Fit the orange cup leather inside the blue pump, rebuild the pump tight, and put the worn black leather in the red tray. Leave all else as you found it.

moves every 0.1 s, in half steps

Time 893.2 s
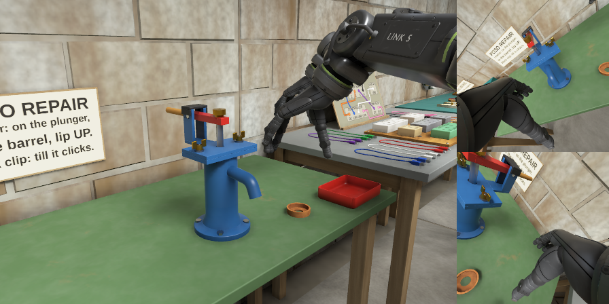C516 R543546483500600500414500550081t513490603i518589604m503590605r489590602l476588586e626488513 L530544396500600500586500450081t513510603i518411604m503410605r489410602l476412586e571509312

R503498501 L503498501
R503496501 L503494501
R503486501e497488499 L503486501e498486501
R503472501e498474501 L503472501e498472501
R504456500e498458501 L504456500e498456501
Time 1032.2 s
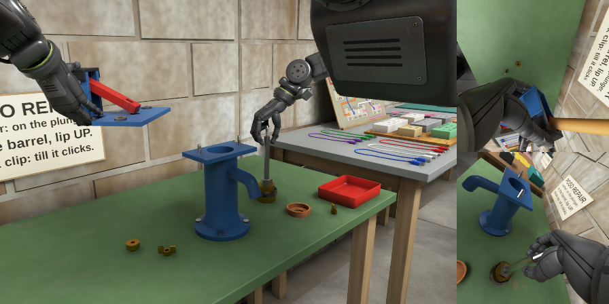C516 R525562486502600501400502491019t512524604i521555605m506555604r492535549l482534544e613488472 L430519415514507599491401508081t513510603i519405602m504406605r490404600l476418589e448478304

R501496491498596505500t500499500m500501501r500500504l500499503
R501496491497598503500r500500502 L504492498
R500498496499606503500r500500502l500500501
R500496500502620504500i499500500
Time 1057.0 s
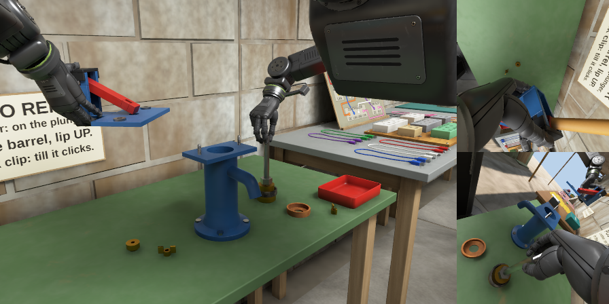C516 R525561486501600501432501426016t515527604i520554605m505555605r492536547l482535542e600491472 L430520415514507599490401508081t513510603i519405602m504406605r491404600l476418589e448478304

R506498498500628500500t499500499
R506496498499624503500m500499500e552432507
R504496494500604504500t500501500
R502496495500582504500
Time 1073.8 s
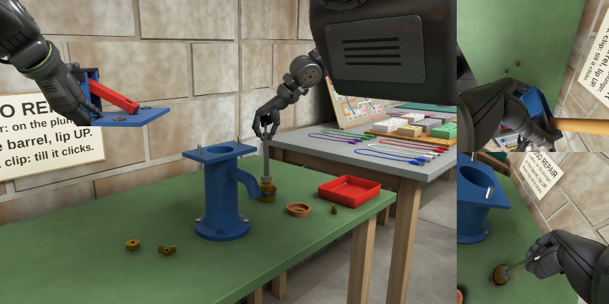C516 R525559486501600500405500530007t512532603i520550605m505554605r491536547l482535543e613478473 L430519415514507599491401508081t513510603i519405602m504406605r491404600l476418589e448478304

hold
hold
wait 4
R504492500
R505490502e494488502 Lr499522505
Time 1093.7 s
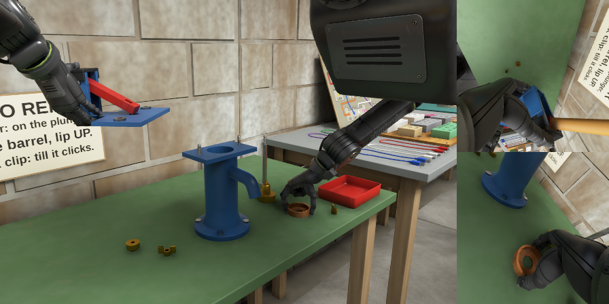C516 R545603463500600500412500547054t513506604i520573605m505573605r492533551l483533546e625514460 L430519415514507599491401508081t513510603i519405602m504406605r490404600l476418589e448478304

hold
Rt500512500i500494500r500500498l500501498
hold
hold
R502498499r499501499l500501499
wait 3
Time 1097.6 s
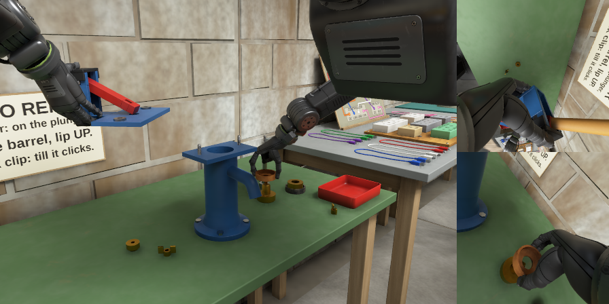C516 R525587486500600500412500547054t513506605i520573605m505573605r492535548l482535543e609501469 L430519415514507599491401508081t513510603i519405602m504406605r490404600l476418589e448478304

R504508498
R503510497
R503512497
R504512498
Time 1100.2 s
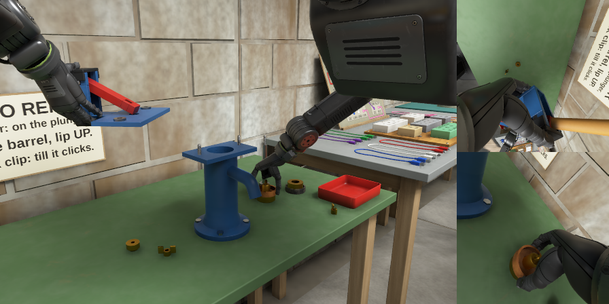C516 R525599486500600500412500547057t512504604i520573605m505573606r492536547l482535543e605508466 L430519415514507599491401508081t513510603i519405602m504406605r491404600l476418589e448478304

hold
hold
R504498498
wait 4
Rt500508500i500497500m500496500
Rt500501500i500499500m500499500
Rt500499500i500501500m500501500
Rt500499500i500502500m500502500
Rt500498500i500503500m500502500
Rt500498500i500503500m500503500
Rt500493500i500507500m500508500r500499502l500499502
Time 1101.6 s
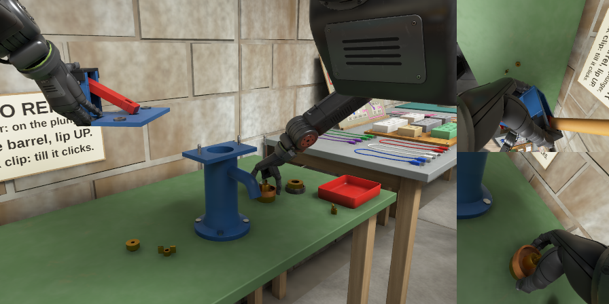C516 R525599486500600500412500547063t512501604i520577605m505576606r492536547l482535543e605508466 L430519415514507599491401508081t513510603i519405602m504406605r491404600l476418589e448478304

Rt500493500i500508500m500509500r500498505l500499504
Rr500500504l500499504 Lr500522505
Rr500500502
R504488498r500500502
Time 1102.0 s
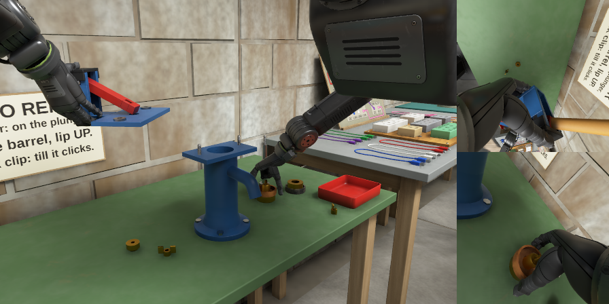C516 R525599486500600500412500547078t512494604i520585605m505585606r492535551l482533547e605508466 L430519415514507599491401508081t513510603i519405602m504406605r491404600l476418589e448478304

R504472498l500500501
R506452500l500500501
R512436502r500500502l500500501
R527436513t500506500i500495500m500496499r500499503l501499502
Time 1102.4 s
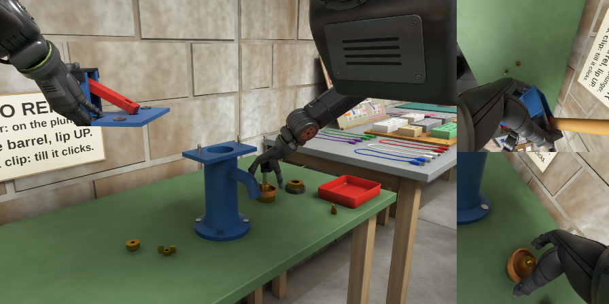C516 R525594487500600500412500547079t512494604i520585605m505585606r492534553l482533548e607504468 L430519415514507599491401508081t513510603i519405602m504406605r491404600l476418589e448478304

R554454532
R579476550t500505500i500496500m500496500
R595492558i500499500e546460507
R596504560t500507500i500497500m500496500r500500499l500501499e536464504
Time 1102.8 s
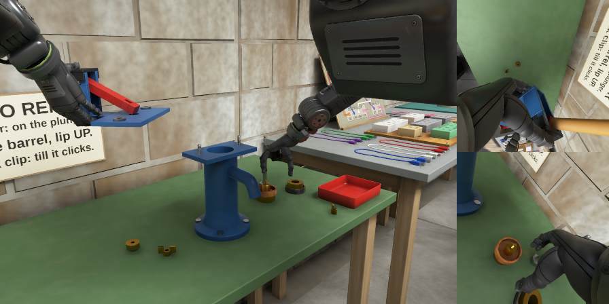C516 R536587494500600500412500547067t512500604i520580605m505580605r492533556l482532550e616498469 L430519415514507599491401508081t513510603i519405602m504406605r491404600l476418589e448478304

R590518556t500501500i499500500m500499500r500501500l500501500e520476502
R573532546t500505500i500497500m500497500r500500499e503492501
R546540529t500497500i500499500m500499500r500500501l500500501e489510500
R524538512e484518498 Lr499522505
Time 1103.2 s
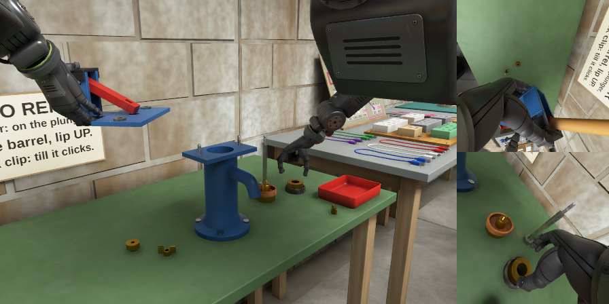C516 R548591502500600500412500547061t512504605i520577605m505577605r492534555l482533550e618495470 L430519415514507599491401508081t513510603i519405602m504406605r491404600l476418589e448478304

R510524503t500497500e486514497
Re491508499
hold
hold
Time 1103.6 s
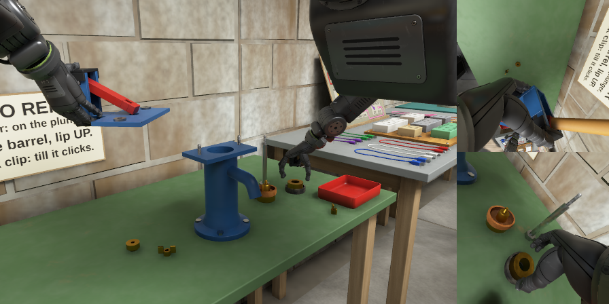C516 R549595503500600500412500547064t512501605i520577605m505577605r492534556l482533550e617497469 L430520415514507599490401508081t513510603i519405602m504406605r490404600l476418589e448478304

hold
hold
hold
hold
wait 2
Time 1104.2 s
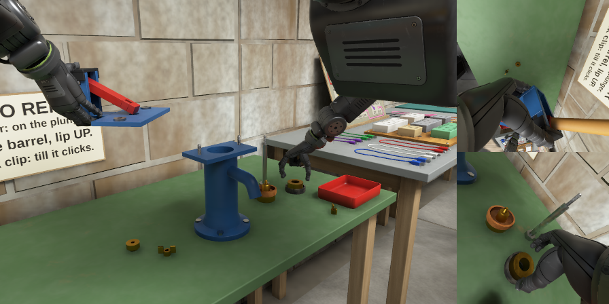C516 R549594503501600500412500547064t512501605i520577605m505577605r492534556l482533550e617497469 L430519415514507599491401508081t513510603i519405602m504406605r490404600l476418589e448478304

R506508498
R506518498
R506524498
R504524498
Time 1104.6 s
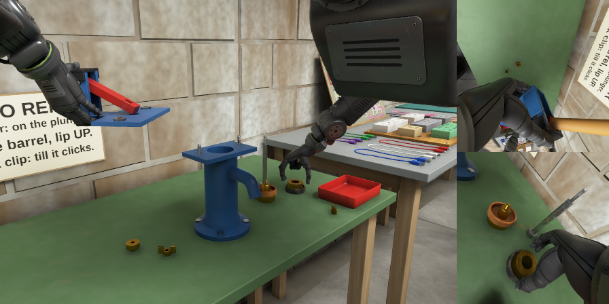C516 R549598503501600500412501547064t512501605i520577605m505577605r492534556l482533550e616499469 L430519415514507599491401508081t513510603i519405602m504406605r490404600l476418589e448478304

R504516498
hold
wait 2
Rt500502500i500498500m500497500 Lr500522505
Rt500504500i500496500m500495500
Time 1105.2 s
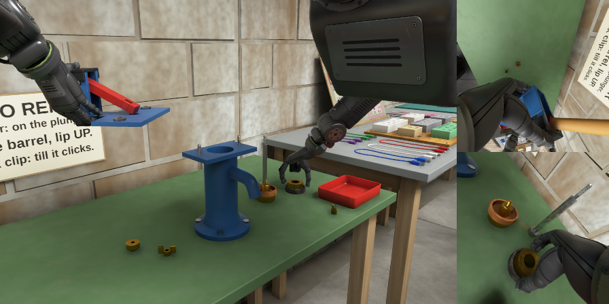C516 R549599503500600500412500547063t512501605i520577605m505577605r492534556l482533550e615500469 L430519415514507599491401508081t513510603i519405602m504406605r491404600l476418589e448478304

Rt500504500i500496500m500495500
Rt500504500i500496500m500495500
Rt500504500i500495500m500495500
Rt500504500i500495500m500495500
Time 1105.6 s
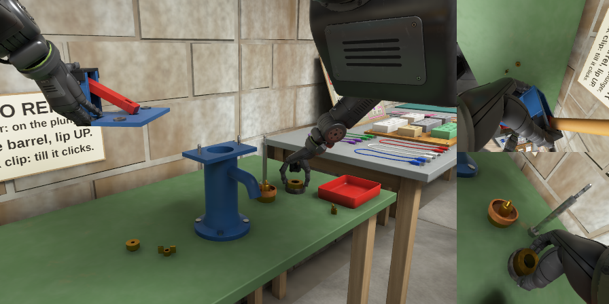C516 R549599503500600500412500547052t512506605i520571605m505570605r492534556l482533550e615500469 L430519415514507599491401508081t513510603i519405602m504406605r491404600l476418589e448478304

Rt500504500i500495500m500495500
Rt500504500i500495500m500495500
Rt500504500i500495500m500495500
Rt500499500i500499500m500499500
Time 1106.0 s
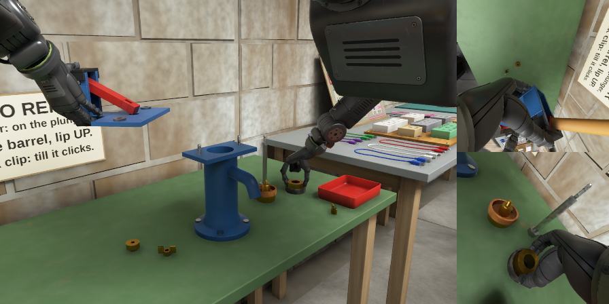C516 R549599503500600500412500547043t512510605i520566606m505565606r492534556l482533550e615500469 L430519415514507599491401508081t513510603i519405602m504406605r491404600l476418589e448478304

Rt501507499i500498499m500498499r500500499l500500499
Rt501515498i500495499m500495498r500500497l500500498
Rt501520497i499492499m500492498l501500498
Rt501518497i499491499r500500497l501500498
Rt501518497i499489499m500490498l501500498
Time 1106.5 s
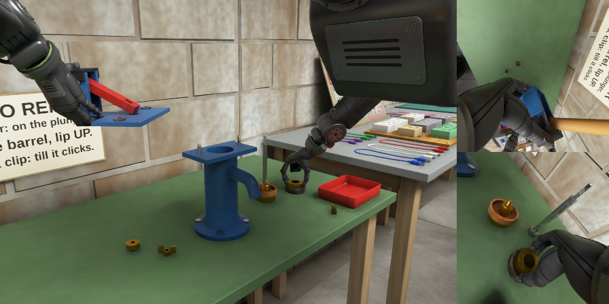C516 R549599503500600500412500547041t513512604i520566605m505564605r492534552l483533547e615501469 L430519415514507599491401508081t513510603i519405602m504406605r491404600l476418589e448478304

Rr500500498l500500498
Rr500500498l500500498
Lr499522505
Rr500500498l500500498
hold
R503498497
Rt502519497r500501498l500501499
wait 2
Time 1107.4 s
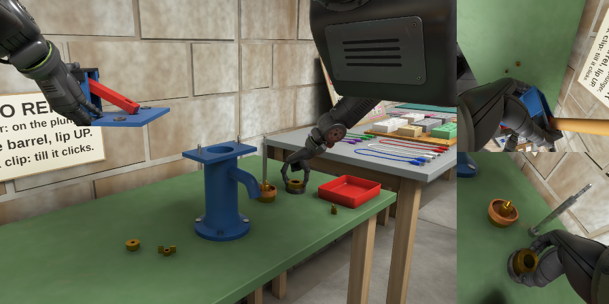C516 R549599503500600500412500547040t513512604i520565605m505564605r492534548l482534544e615501469 L430519415514507599491401508081t513510603i519405602m504406605r490404600l476418589e448478304

hold
R503476497r499501499l500501499
R503456497
R503432497
R500420494
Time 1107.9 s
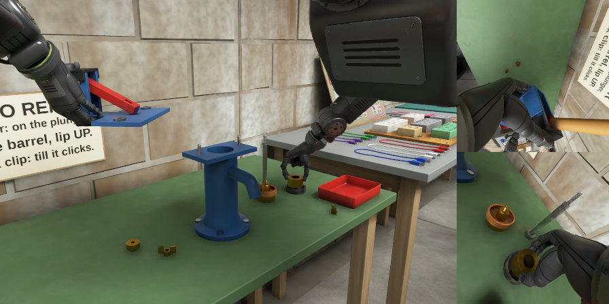C516 R549594503501600500412501547040t513512605i520565606m505564605r491535547l482535543e618497469 L430519415514507599491401508081t513510603i519405602m504406605r490404600l476418589e448478304

R486422482e514452507
R468436470e502470506
R440460453e480500504
R422482441e462524503
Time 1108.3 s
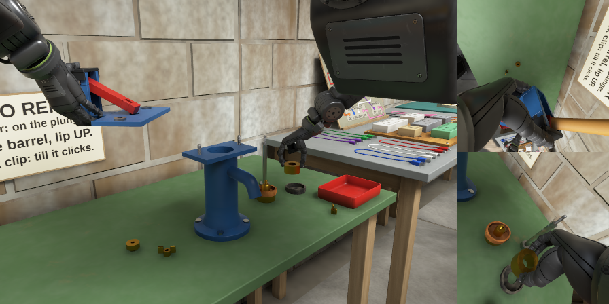C516 R544583499501600500412501548040t513512605i520565606m505563605r491535547l482535543e620491470 L430519415514507599491401508081t513510603i519405602m504406605r490404600l476418589e448478304

R411494435e451532501
R415498435e448532500 Lr500522505
R430498446e450528499
R448498459e459518500
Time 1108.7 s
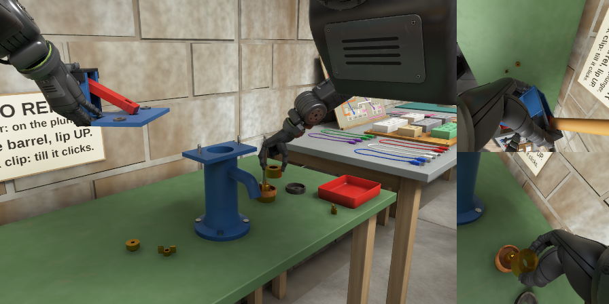C516 R529583489501600500412501547040t513512605i520565606m505563605r491535547l482535543e612496470 L430520415514507599490401508081t513510603i519405602m504406605r491404600l476418589e448478304

R470498475
R488498487
hold
hold
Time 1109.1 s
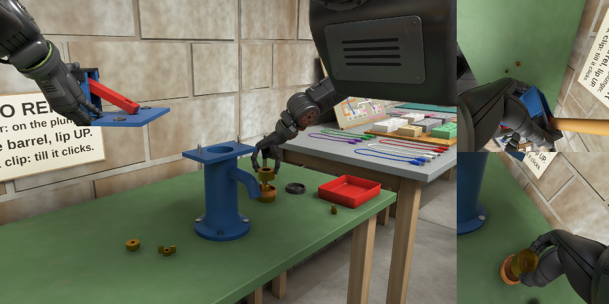C516 R525583486500600500412500547040t513512605i520565606m505563605r491535547l482535543e609498470 L430519415514507599491401508081t513510603i519405602m504406605r491404600l476418589e448478304

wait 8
R504496498
R503498501
R502502504 Lr499522505
R502506504
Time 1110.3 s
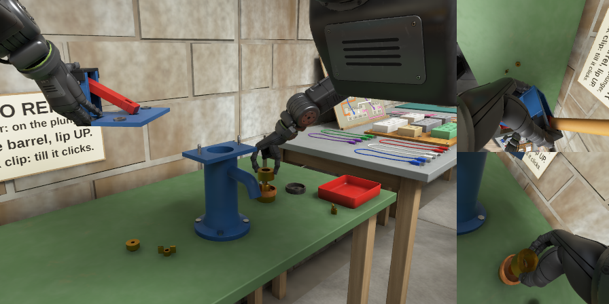C516 R525584487500600500412500547040t513512605i520565606m505563605r491535547l482535543e609498470 L430519415514507599491401508081t513510603i519405602m504406605r491404600l476418589e448478304

R503508501
R504510498
R503510497
R505510496
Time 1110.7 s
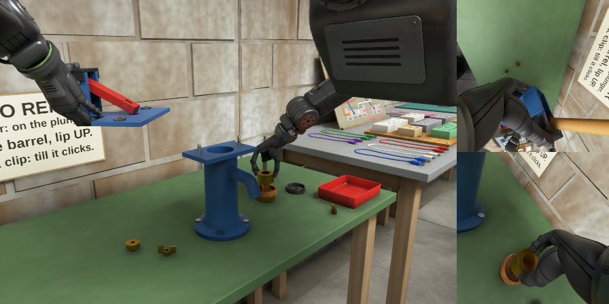C516 R525586487500600500412500547040t513512605i520565606m505563605r491535547l482535543e608499470 L430519415514507599491401508081t513510603i519405602m504406605r490404600l476418589e448478304

R504510498
R504510498
R504510498
R506512498
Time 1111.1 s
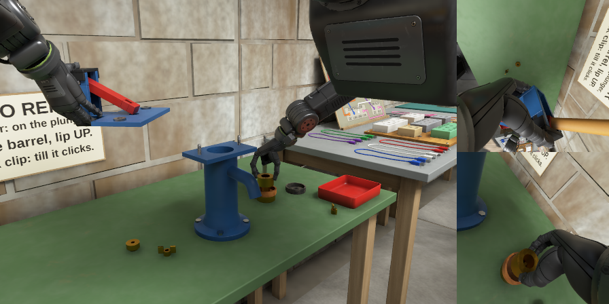C516 R525588487500600500412500547040t513512605i520565606m505563605r491535547l482535543e607501469 L430519415514507599491401508081t513510603i519405602m504406605r490404600l476418589e448478304

R506512498
R504510498
R504510498
R503510497
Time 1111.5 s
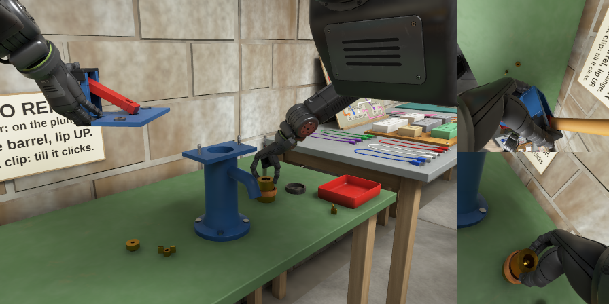C516 R525590487500600500412500547040t513512605i520565606m505563605r491535547l482535543e607503469 L430519415514507599491401508081t513510603i519405602m504406605r490404600l476418589e448478304

R503510497
R504510498
R504510498
R504510498
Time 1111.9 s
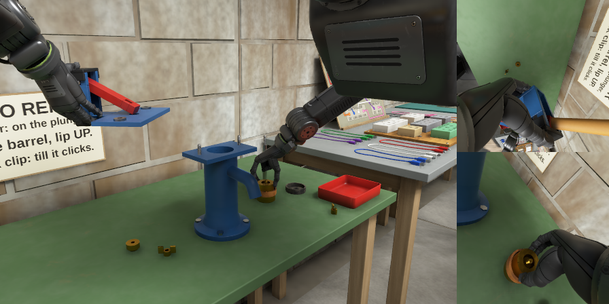C516 R525593487500600500412500547040t513512605i520565606m505563605r491535547l482535543e606504468 L430519415514507599491401508081t513510603i519405602m504406605r490404600l476418589e448478304

R504508498
hold
Lr500522505
hold
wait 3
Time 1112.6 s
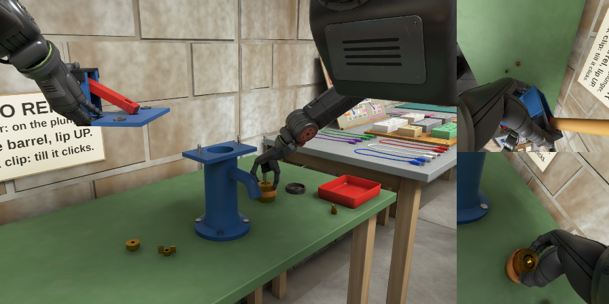C516 R525594487500600500412500547041t513511604i520565605m505563605r491536547l482535543e606505468 L430519415514507599491401508081t513510603i519405602m504406605r491404600l476418589e448478304

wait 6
Rt500517497i498491498m500493498r500501500
Rt500507499i499496499m500497499
Rt500499500i500501500m500501500r500499500
Rm500501500r500499500
Rt500499500i500502500m500502500
Rt500498500i500502500m500502500 Lr499522505
Rt500496500i500505500m500505500
Rt500491500i500509500m500510500r500500503l500499501
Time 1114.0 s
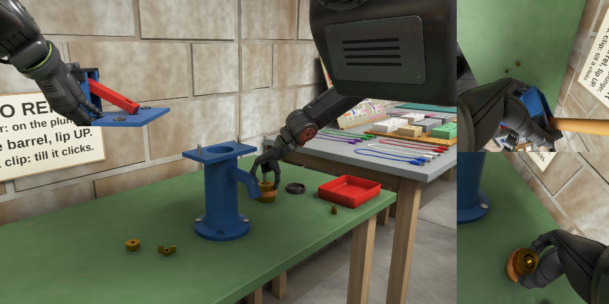C516 R525594487500600500412500547048t512508604i520569605m505567605r491535547l482535543e606505468 L430519415514507599491401508081t513510603i519405602m504406605r491404600l476418589e448478304

Rt500493500i500509500m500510500r500499503l500498505
Rm500507500r500499506l500499503
hold
Rr500500502l501499502
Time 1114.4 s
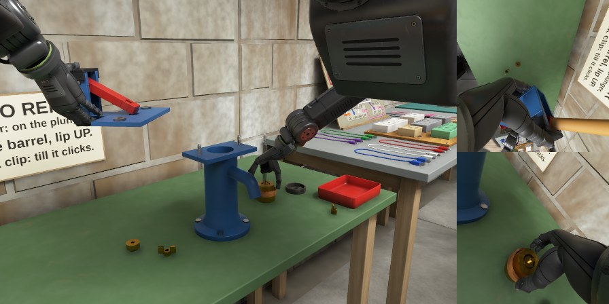C516 R525594487500600500412500547064t512501605i520577605m505577605r492534553l481534546e606505468 L430519415514507599491401508081t513510603i519405602m504406605r490404600l476418589e448478304

Rr500500502l501499503
R504478498
R504452498r500500502
R504416498l500500501
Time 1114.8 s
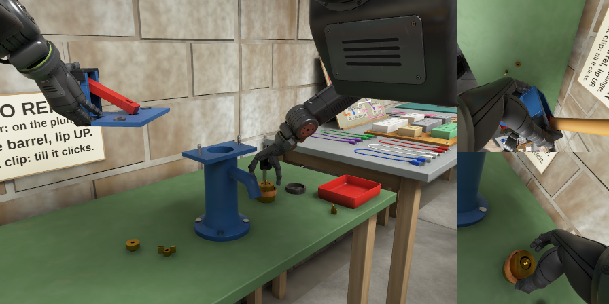C516 R525590487500600500412500547064t512501604i520577605m505577605r492534555l482533549e607504468 L430519415514507599491401508081t513510603i519405602m504406605r490404600l476418589e448478304

R503390497l500500501e524428521
R506374498e525418520
R504368500t500502500i500499500m500498500e522414517
R505380522t500507500i500493500m500493500
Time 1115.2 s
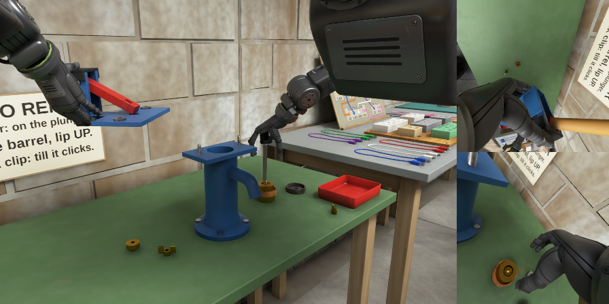C516 R525569487500600500412500548063t512502604i520577605m505576605r492534555l482532550e612491471 L430519415514507599491401508081t513510603i519405602m504406605r490404600l476418589e448478304

R505398550t500512500i500489500m500488500
R508434583t500512500i500489500m500488500
R508466605t500502500i500499500m500499500
R508490603t500507499i500497499m500497499r500500499l500500499
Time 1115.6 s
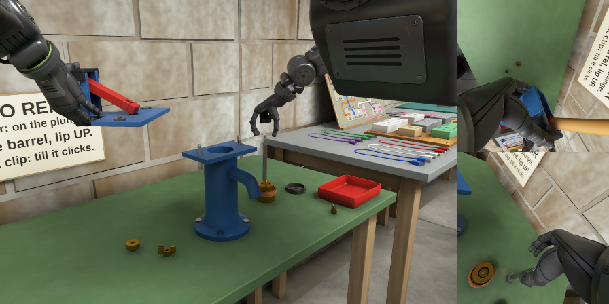C516 R525559501501600500412501547043t513512605i520567606m505567605r492534555l482532550e612482473 L430519415514507599491401508081t513510603i519405602m504406605r490404600l476418589e448478304

R506498584t500502500i500496500m500497500r500500501l500500501 Lr500522505
R506500552t500504500m500496500r500500501l500500501
Rt500504500m500497500r500501500l501500500
R507498506t500500501m500499500r500500499
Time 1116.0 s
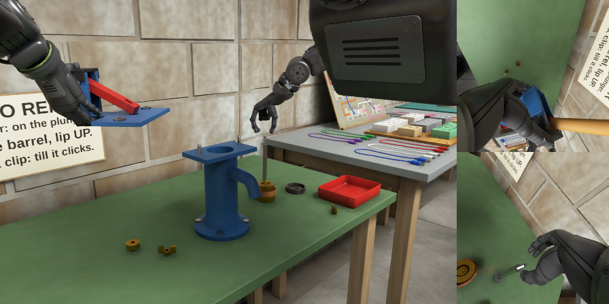C516 R526559510501600499412501547033t513517604i520563606m505562605r492534556l482532550e609482473 L430519415514507599491401508081t513510603i519405602m504406605r491404600l476418589e448478304

Rt500500501
Rt500499500m500501500
R504498498
Rr500500501l500500501
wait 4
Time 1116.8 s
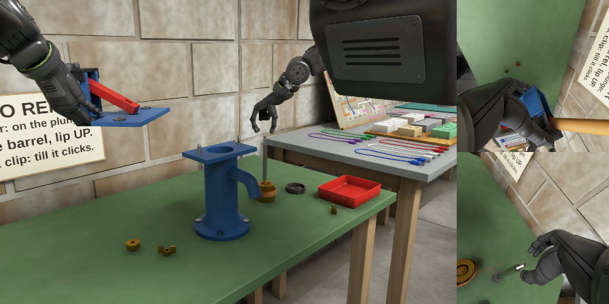C516 R526559510501600500412501547035t512516605i520563606m505563605r492534556l482532550e609482473 L430519415514507599491401508081t513510603i519405602m504406605r491404600l476418589e448478304

R506520498
R506542500e484522498
R509558501e478532498
R508560499e477532497
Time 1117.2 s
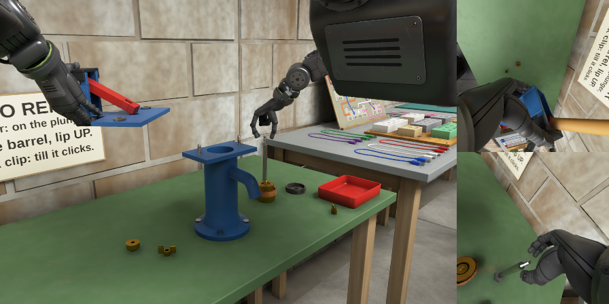C516 R526565511501600500412501547035t512516605i520563606m505563605r492534556l482532550e607485473 L430519415514507599491401508081t513510603i519405602m504406605r491404600l476418589e448478304

R506554500 Lr499522505
R506546498
R506530498
hold
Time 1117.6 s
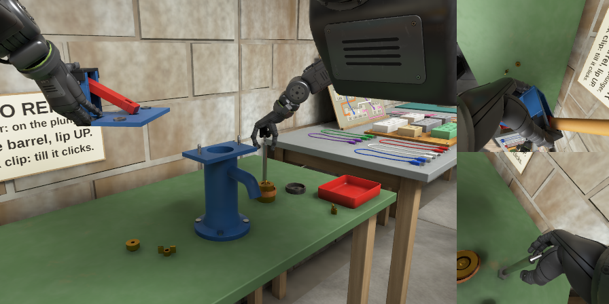C516 R526573511501600500412501547035t512516605i520563606m505563605r492534556l482532550e604490472 L430519415514507599491401508081t513510603i519405602m504406605r491404600l476418589e448478304

hold
hold
hold
Rt500505500i500494500m500495500
hold
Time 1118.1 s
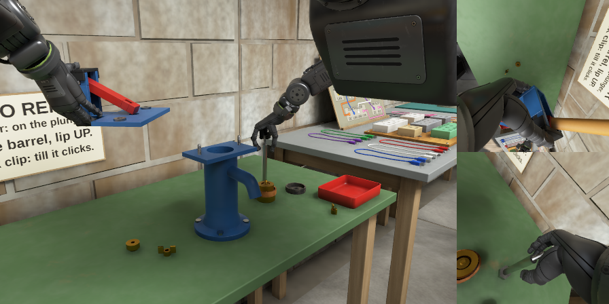C516 R526574511501600500412501547033t513517605i520561606m505562605r492534556l482532550e604490472 L430519415514507599491401508081t513510603i519405602m504406605r490404600l476418589e448478304

Rt500505500i500494500m500495500
Rt500505500i500494500m500495500
Rt500504500i500494500m500495500
Rt500504500i500494500m500495500
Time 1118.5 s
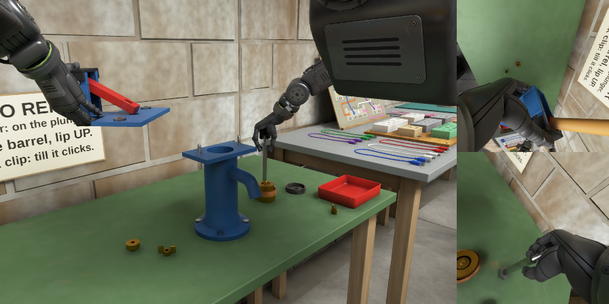C516 R526574511501600500412501547017t513524605i520552606m505554605r492534556l482532550e604490472 L430519415514507599491401508081t513510603i519405602m504406605r490404600l476418589e448478304

Rt500504500i500494500m500495500
Rt500505500i500493500m500495500
Rt500503500i500498499m500495500
Rt500500499m500495500
